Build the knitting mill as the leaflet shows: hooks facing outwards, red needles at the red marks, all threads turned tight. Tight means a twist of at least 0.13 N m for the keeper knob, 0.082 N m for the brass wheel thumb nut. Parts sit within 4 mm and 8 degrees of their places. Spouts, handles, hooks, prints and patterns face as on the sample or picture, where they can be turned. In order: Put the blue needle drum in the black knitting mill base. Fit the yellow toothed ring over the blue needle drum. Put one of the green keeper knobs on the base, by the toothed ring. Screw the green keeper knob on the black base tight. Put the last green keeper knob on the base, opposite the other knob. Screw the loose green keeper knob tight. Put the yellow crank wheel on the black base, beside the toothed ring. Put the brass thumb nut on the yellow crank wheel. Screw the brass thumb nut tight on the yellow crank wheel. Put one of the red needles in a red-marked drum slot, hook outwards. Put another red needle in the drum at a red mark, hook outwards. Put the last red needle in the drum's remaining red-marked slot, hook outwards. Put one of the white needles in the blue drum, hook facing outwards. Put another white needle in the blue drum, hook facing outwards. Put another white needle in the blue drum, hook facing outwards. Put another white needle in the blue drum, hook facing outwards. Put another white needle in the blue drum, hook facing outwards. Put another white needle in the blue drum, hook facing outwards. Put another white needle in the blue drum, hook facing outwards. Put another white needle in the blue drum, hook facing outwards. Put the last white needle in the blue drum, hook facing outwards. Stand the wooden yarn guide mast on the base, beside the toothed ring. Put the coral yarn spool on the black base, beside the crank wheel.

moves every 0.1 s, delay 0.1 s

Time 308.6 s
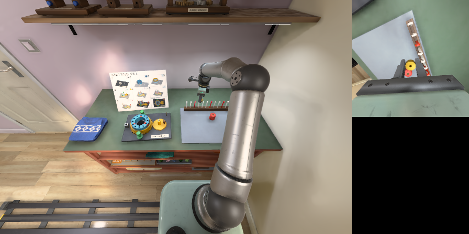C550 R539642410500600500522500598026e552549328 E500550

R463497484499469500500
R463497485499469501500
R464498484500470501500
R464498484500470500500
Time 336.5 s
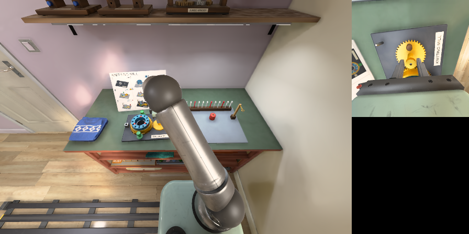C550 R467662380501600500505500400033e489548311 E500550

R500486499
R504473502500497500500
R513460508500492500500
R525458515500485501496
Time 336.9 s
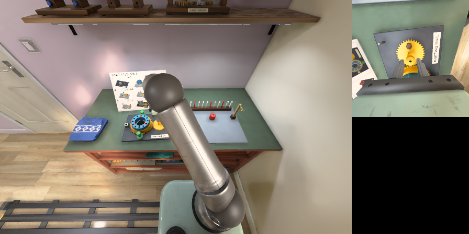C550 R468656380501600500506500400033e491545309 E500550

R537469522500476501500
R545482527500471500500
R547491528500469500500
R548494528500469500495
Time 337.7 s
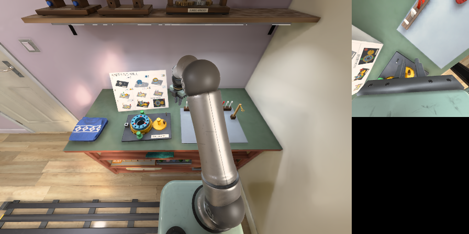C550 R504639401499600500577501436024e515542320 E500550

R548494529500468500500
R547498527500470500500
R543507525500472500500
R534516520500477500500
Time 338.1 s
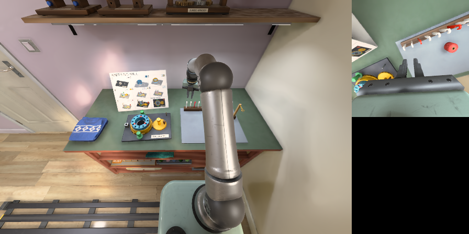C550 R525637414499600500598501478017e528548329 E500550

R518521511500488500500
R506519504500496499500
R501510501
R500503500
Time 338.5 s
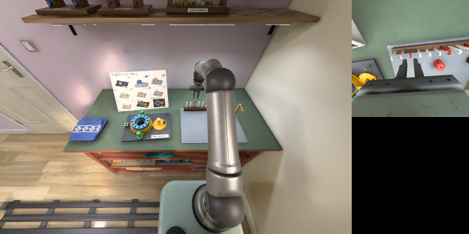C550 R534645420500600499600500500017e533555335 E500550

hold
hold
R500507500500499500500
R500514500500498500500
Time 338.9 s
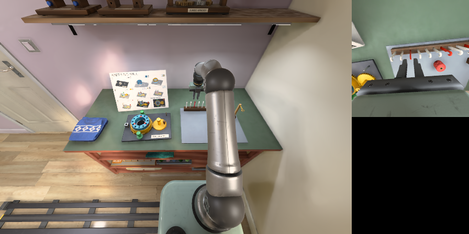C550 R534646420500600499600500500017e533556335 E500550

R500519500500498500500
R500520499
R500518500
R500515500
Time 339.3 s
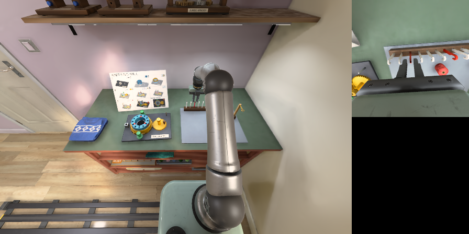C550 R534653419500600499600500502017e533558337 E500550

R500508500
hold
hold
R500500500500499500483
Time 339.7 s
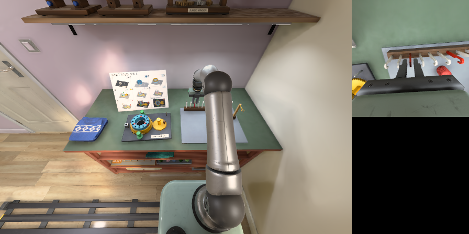C550 R534657419500600499600500502017e533560338 E500550

hold
hold
hold
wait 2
R500489500
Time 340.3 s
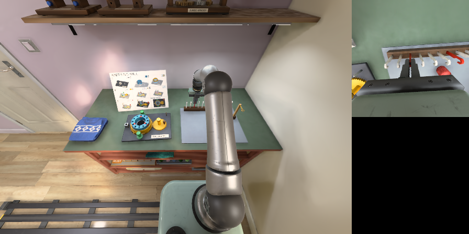C550 R534657419500600499600500503004e533560338 E500550

R500476500
R499460500
R497450499500501500500
R488446494500504500500
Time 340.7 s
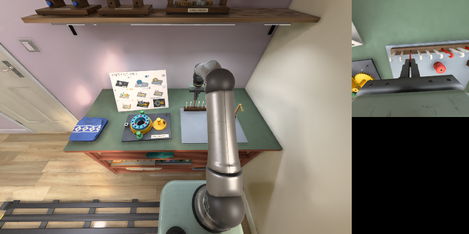C550 R534644419500600500600500503004e533556335 E500550

R476451489500506500500
R462465484500509500500
R452481479500512500500
R447493476500514500500
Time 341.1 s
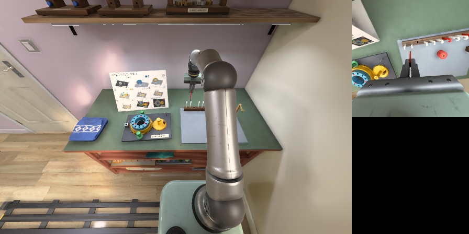C550 R521626414500600500600500491004e529547327 E500550

R446499476500515500500
R446502476500514500500
R445503476499514501500
R445503476500514501500
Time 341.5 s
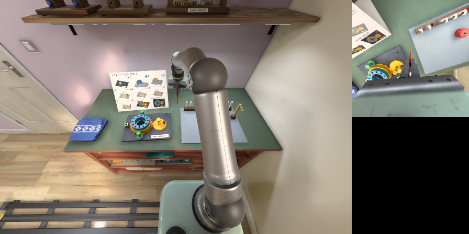C550 R498626403500600500595500470004e518541319 E500550

R446503476500514500500
R445502475500514500500
R445502476500514500500
R445502476500514500500
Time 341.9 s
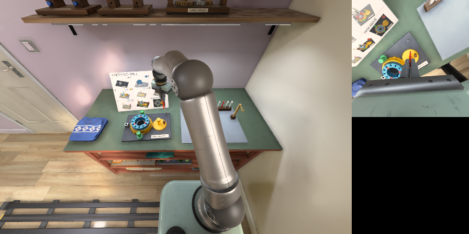C550 R473627392500600500587500450004e508539313 E500550

R446502476500515501500
R446503476500515501500
R446502476500514500500
R445502476500514500500
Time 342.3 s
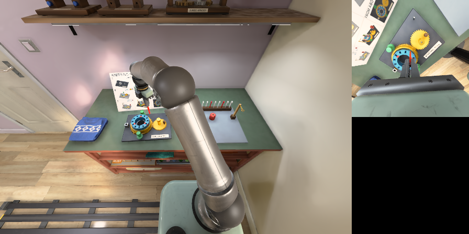C550 R449628381500600500573501432004e497541308 E500550

R447504476500514500500
R453512479500512500500
R462520483500510500500
R477523490500506501500
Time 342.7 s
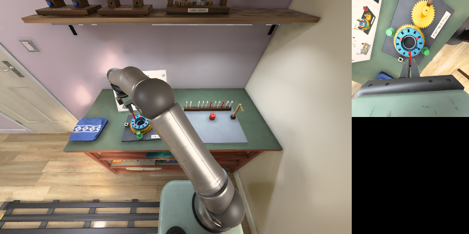C550 R428631371500600500559500419004e485546305 E500550

R491521497500502501500
R499513500
hold
hold
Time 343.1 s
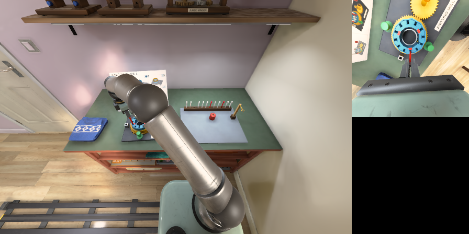C550 R423639370500600500556500417004e480550305 E500550

R500500500
R500501500
R500504499
R500507499
R500511500
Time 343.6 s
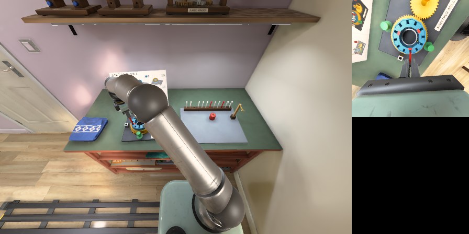C550 R423640369500600500556500417004e480551305 E500550

R500514500
R500520500
R500524500
R500523501
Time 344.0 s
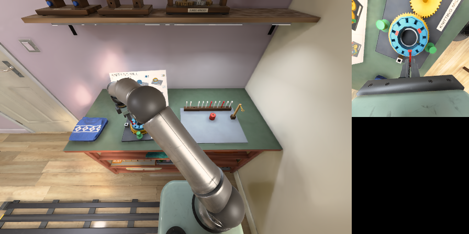C550 R423647369500600500556500417004e479553306 E500550

R501517500
R501509500
R500503500
hold
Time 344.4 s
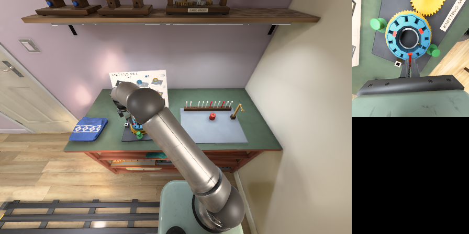C550 R424653370500600500556500417004e477555308 E500550

hold
R500501500500500500510
R500501500500500500508
hold
hold
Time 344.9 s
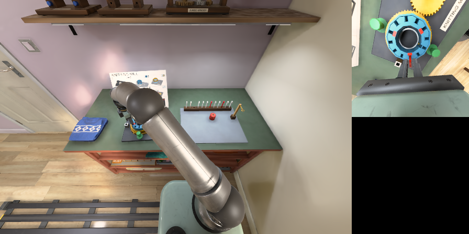C550 R424653369500600500556500417012e477555308 E500550

R499494500
R499483500
R506471502500499500500
R517460506500497500500
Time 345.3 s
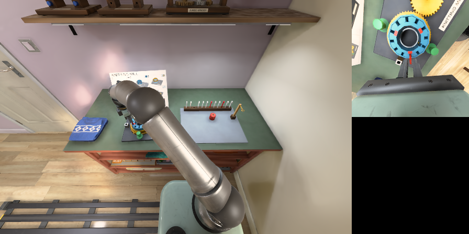C550 R424649369500600500556500417012e478554307 E500550

R532465511500494500500
R547481516500491500500
R555494520500489499500
R558498520500489499500
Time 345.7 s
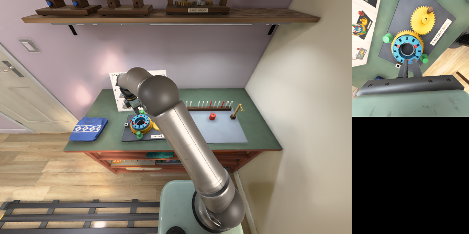C550 R440637375500600501565501424012e488545306 E500550

R557500520500489500500
R558500520500489500500
R557500520500489500500
R557500519500489500500
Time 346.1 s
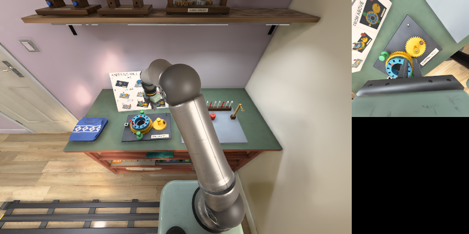C550 R465636384500600501577501436012e500540310 E500550

R558500520500488499500
R558499521500488499500
R557500520500489500505
R557500520500489500500
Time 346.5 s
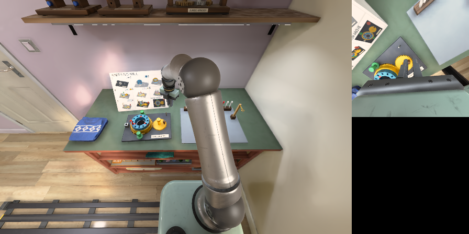C550 R491636393500600501587500450012e512538314 E500550

R557500520500489500500
R557500520500489500500
R558500520500489499500
R557500520500489499500
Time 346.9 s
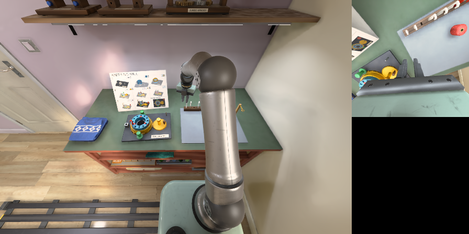C550 R516636402500600501594501466017e523540319 E500550

R557500520500488500500
R558500520500488500500
R558500520500489500500
R557500520500489500500
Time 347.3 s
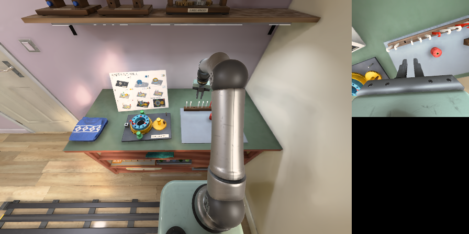C550 R542636411500600500599500483017e535545326 E500550

R553505519500489499500
R547514516501491499500
R534520512501494500500
R517523506500497500500
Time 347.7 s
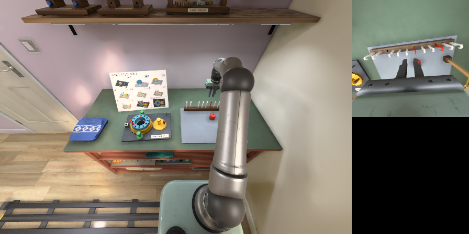C550 R564640419500600500600500498017e546554333 E500550

R504518502
R500508500
hold
hold
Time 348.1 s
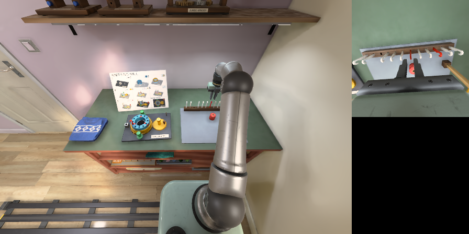C550 R566646420500600500600500500017e549558336 E500550

hold
R500507500500499500500
R500514501500498500500
R501518501500498500500
R501519500
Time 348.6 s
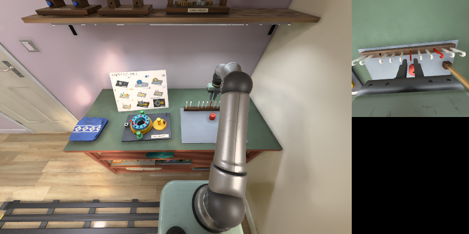C550 R566649420500600500600500501017e549560337 E500550

R500518500
R500514500
R500507500
hold
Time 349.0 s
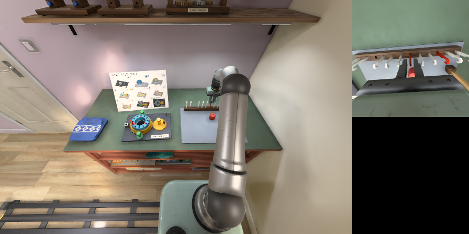C550 R566657420500600500600500502017e550562338 E500550

hold
R500500500500500500483
hold
hold
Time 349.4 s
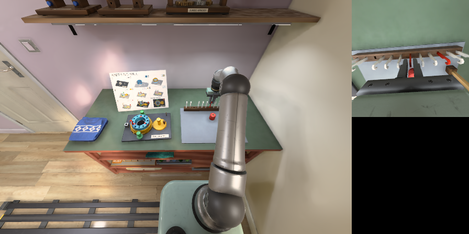C550 R566657420500600500600500502004e550563338 E500550

hold
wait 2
R500489500
R500476500
R499460500500499500500
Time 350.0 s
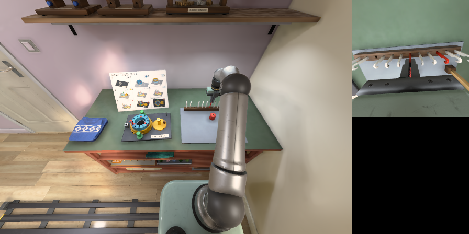C550 R566654420500600500600500502004e550562338 E500550

R496450499500497500500
R487446497500491500500
R476451495500484500500
R465465492500476500500
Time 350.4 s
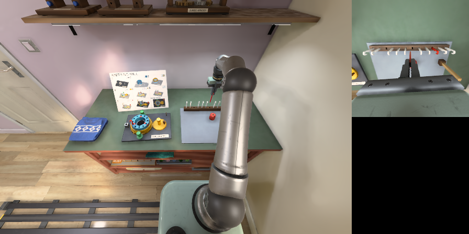C550 R562632419500600501599500512004e548554333 E500550

R458481490499471500500
R456493490499470500500
R455499491500470500500
R455501491500469500500
